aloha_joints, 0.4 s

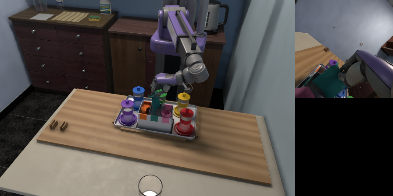R joints -22 86 129 -61 -103 102, 644 47 1029, 4 -44 -90, 8 -89 44, 0, tips 17 38 121, 22 53 121, 8 49 123, -8 28 65, -17 31 56. Torso joints 704. Base. Camera 1499 256 1662, -77 -22 -60, -29 96 2
[-0.391, 1.499, 0.129, -1.065, -1.805, 1.779, 0.00, 0.017, 0.038, 0.121, 0.022, 0.053, 0.121, 0.008, 0.049, 0.123, -0.008, 0.028, 0.065, -0.017, 0.031, 0.056, 0.704, 0.000, 0.000, 0.000]

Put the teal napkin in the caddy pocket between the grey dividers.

[-0.400, 1.436, 0.141, -1.048, -1.782, 1.841, 0.00, 0.017, 0.054, 0.114, 0.022, 0.050, 0.120, 0.005, 0.039, 0.118, -0.008, 0.028, 0.063, -0.016, 0.031, 0.057, 0.704, 0.000, 0.000, 0.000]
